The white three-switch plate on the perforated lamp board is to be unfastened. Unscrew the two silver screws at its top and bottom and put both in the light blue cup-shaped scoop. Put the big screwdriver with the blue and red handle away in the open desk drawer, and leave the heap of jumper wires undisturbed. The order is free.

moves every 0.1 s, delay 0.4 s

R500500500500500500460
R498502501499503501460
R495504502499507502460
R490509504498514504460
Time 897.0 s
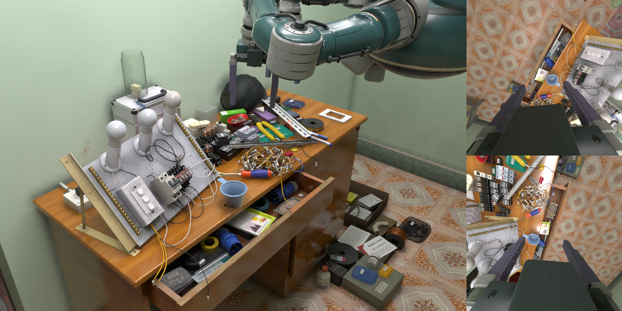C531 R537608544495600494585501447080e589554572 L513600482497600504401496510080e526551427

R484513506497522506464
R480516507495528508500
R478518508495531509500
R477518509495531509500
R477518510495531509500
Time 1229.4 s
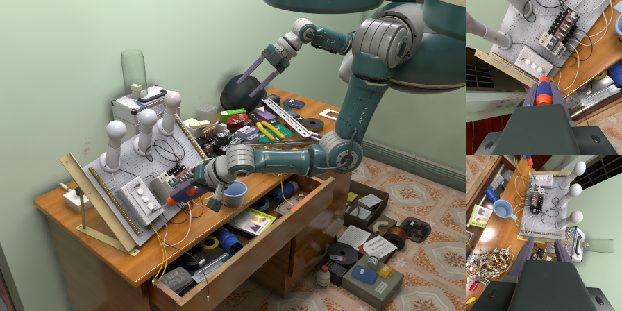C531 R510618552429569485431437535042e604592574 L467658471436567536576562519025e561617456

L501501500459541523500
L501500499460540523500
L500500499460540523500
L500500499460540522500
L500500499459540522500
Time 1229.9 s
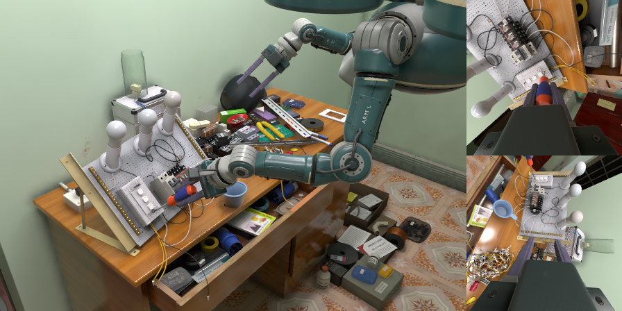C531 R510618552429569485431437535042e604592574 L468658471434566536524564427025e562612440

L500500499459541523500
L500500499460541522500
L500500499460541522500
L499499499460541522500e487484493
L499499499460541523500e493492497
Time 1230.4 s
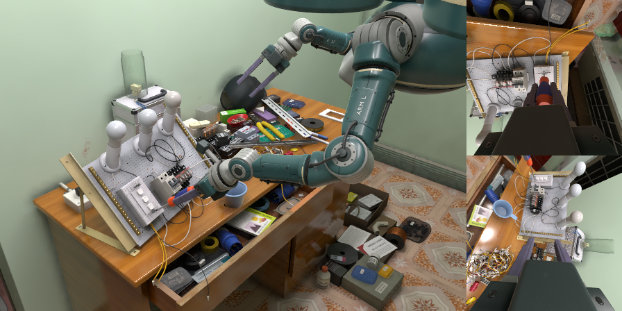C531 R510618552429569485431437535042e604592574 L468658471433565536447492416025e556602427

L499500500459540523500
L499500500459540523500e494494499
L499498500460541523500e495494499
L499498500460541522500e496495499
L499499500459541523500
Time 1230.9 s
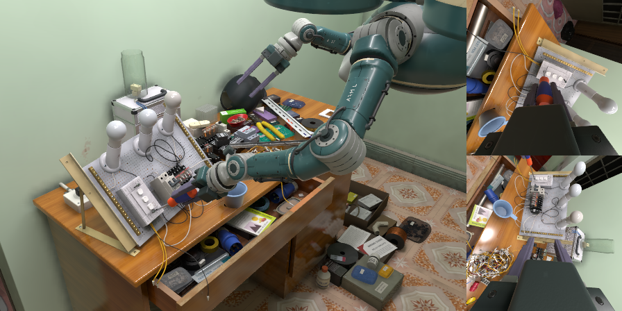C531 R510618552429569486431437535042e604592574 L468658471434564539429429497025e549593421

L499499501459541523500e496496500
L500499501459541523500e499499500
L500500501459541523500
L500499501459541523500
L499499500462538522500
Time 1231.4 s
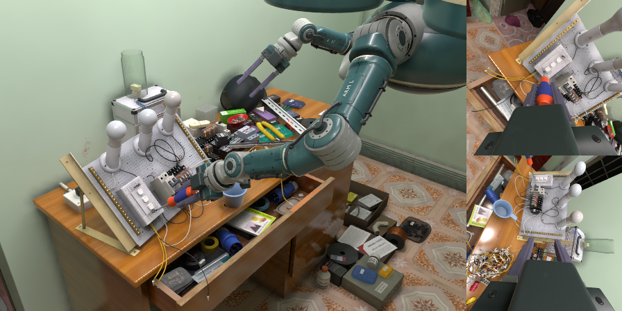C531 R510618552429569486431437535042e604592574 L467658471436566540491443581025e545590421

L499500501475525514500
L498502501
hold
hold
hold
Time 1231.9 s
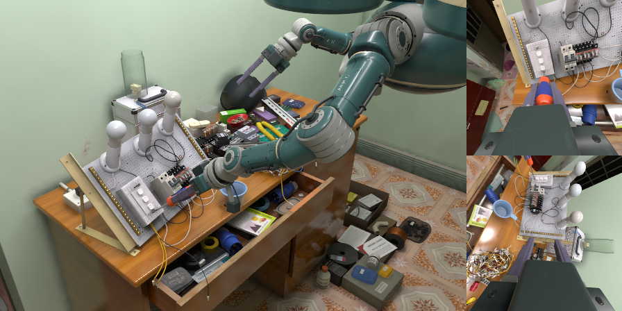C531 R510618552429569486431437535042e604592574 L467658471436567538564518575025e542586421

L499501501500500500500
L498502502
hold
L499501501
L499501500
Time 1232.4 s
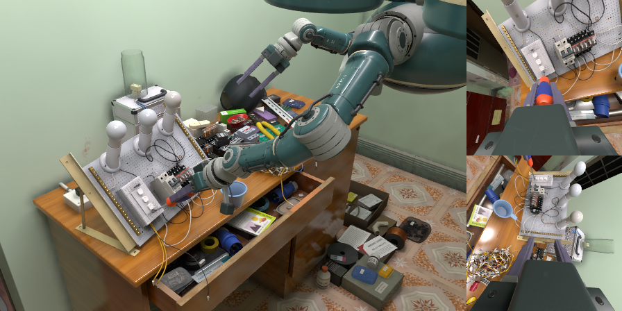C531 R510618552429569486431437535042e604592574 L467658471436567537568527568025e541585421

hold
hold
L499501500516484491500
L499501500532467482500
L499501500540459477500
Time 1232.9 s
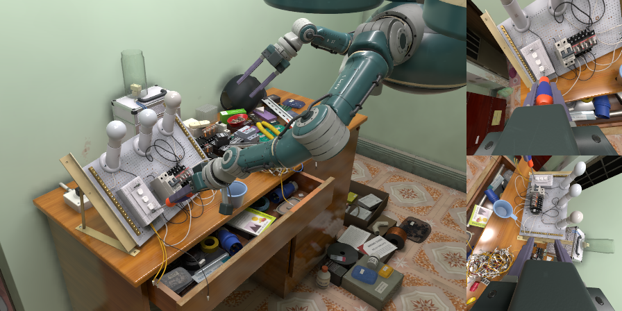C531 R510618552429569485431437535042e604592574 L466659472436567538568527568025e540586422

L499502500541459477500
L500502500541459477500
L500502500541458477500
L500501501541459477500e520526511
L500502501542459477500
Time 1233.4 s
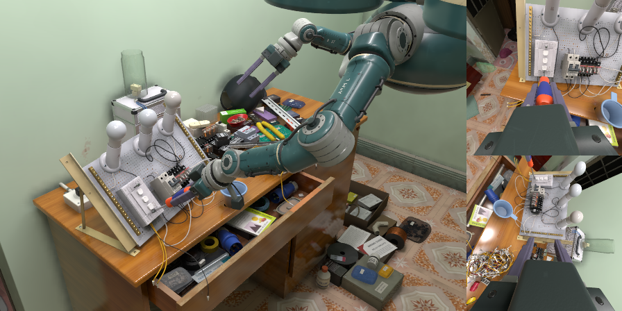C531 R510618552429569485431437535042e604592574 L466659471436567539533478592025e543589422

L500501501541459477500
L500501501541459477500
L500501502541459477500
L500501502541458477500
L500501502541459477500
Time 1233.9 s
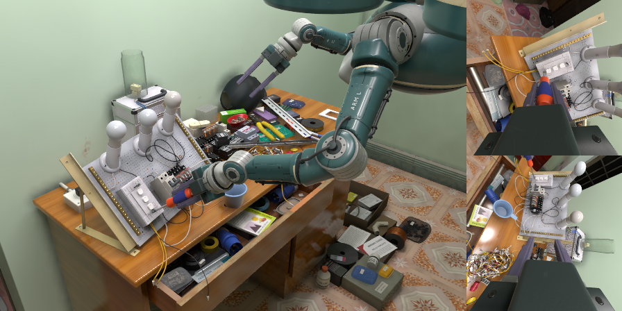C531 R510618552429569486431437535042e604592574 L466659471435565540454425547025e552600426

L500501501541459478500
L500501501541459478500
L499501502541459478500
L499500502541459477500e500509537
L499500502541459477500
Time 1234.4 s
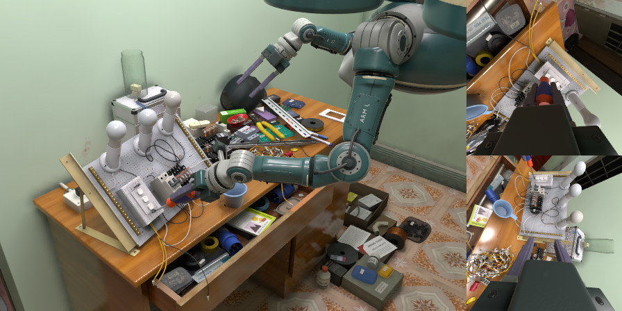C531 R510618552429569486431437535042e604592574 L467659471434565538427455449025e560611438

L499500502540460478500
L499500501541459478500
L498500501541459477500
L498500501541459477500
L498500501541459477500e486494530
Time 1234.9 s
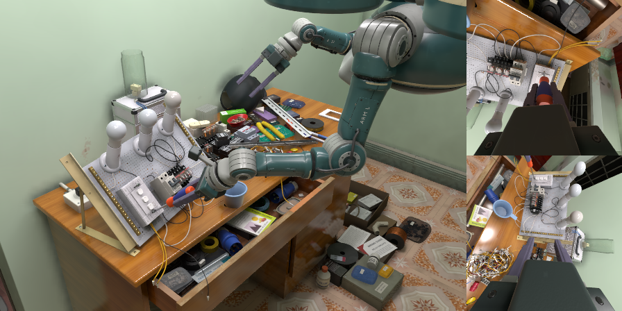C531 R510618552429569486431437535042e604592574 L467659472433565536483533407025e562617456

L498500501541459477500e487494523
L498500501541459477500e492496509
L498500500541460478500e496499498
L498501500541460477500e497500495
L498500500541459477500e497500495
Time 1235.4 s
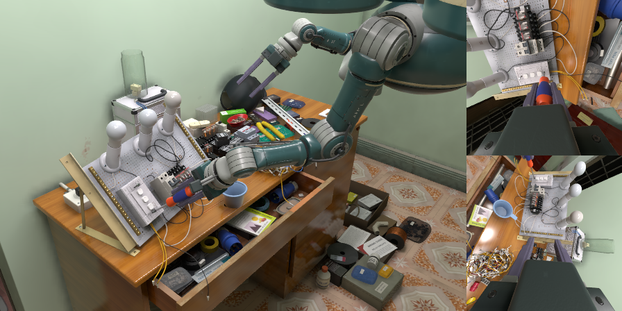C531 R510618552429569486431437535042e604592574 L467659472435567536559574468025e558616471

L498501500541459477500e498499496
L499501500541460477500e498499497
L499501500541460477500e497499498
L499501500541460477500
L499501500541459477500
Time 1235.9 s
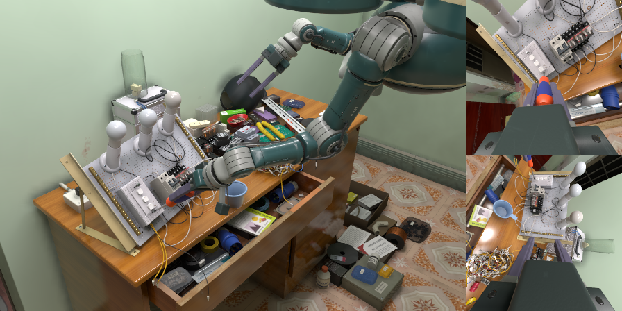C531 R510618552429569485431437535042e604592574 L466659472436567537570532564025e555615472

L499501500538462478500
L499501500525475486500
hold
hold
hold
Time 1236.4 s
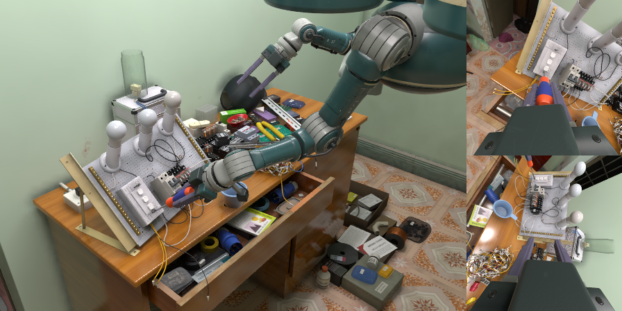C531 R510618552429569486431437535042e604592574 L466659471436566539505453588025e553613475

L501498499
L504496498497503501500
L503496498484517509500
L500497498469531518500
L499498499460539523500
L500499500459541523500
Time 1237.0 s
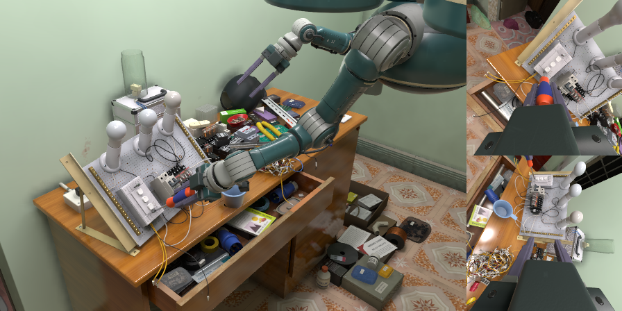C531 R510618552429569485431437535042e604592574 L467659471435565539488441579025e551612478

L500500500459541523500
L500500501460540523500
L501499501460540523500
L501499501459541523500
L500499500460541523500
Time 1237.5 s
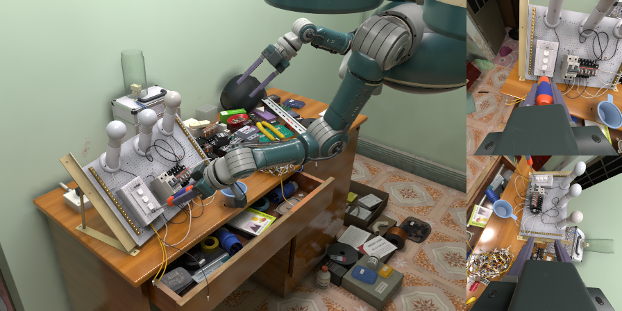C531 R510618552429569486431437535042e604592574 L467658471436567538545492589025e556615470

L500500501460541523500
L501501500459541523500
L501501500459541523500
L501500500460541523500
L501500500460541523500
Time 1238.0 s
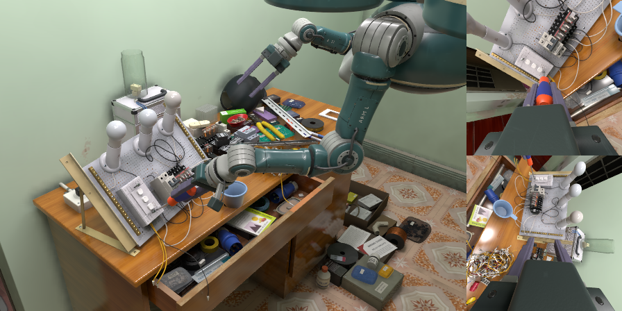C531 R510618552429569485431437535042e604592574 L467658471435567536576562519025e561616456

L501500500460541523500
L500500499460541523500
L500500499460540523500
L500500499460540522500
L500500500459540522500
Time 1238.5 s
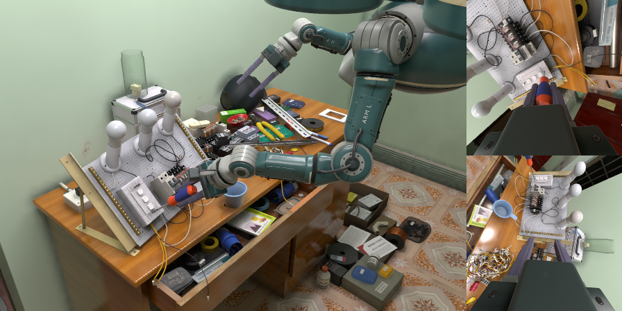C531 R510618552429569485431437535042e604592574 L468658471434566536524564427025e562612440

L499500499459541523500
L500500499460541523500
L500500498460541522500
L500499499459541522500e488485493
L499499499460540522500e493492497
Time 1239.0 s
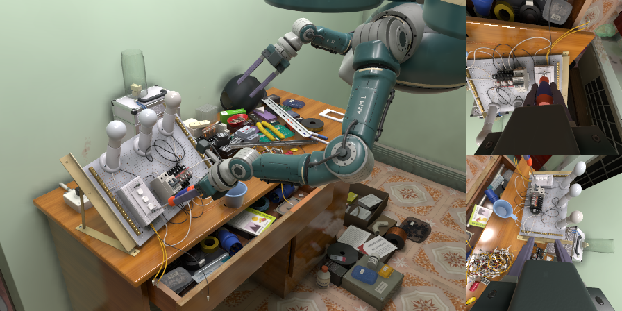C531 R510618552429569485431437535042e604592574 L468658471433565537447493416025e556602427

L499500500460540523500e495495498
L499499500459541523500e494493498
L499499500459541523500e495494499
L499499500460541522500e495494499
L499499500459541523500e494496500
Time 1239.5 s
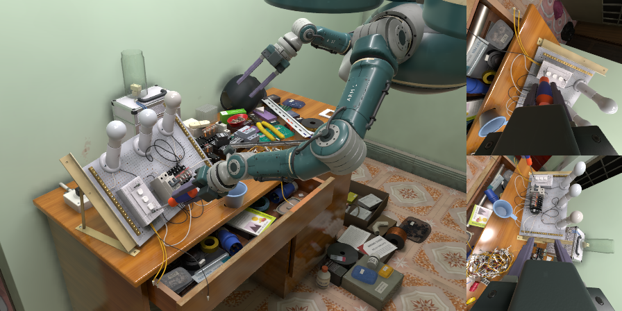C531 R510618552429569486431437535042e604592574 L468658471434565539429430497025e549593421

L499499500459541523500e496496499
L500499501459541523500e497497500
L500499501460541523500
L499499501459541523500
L499500500462538522500
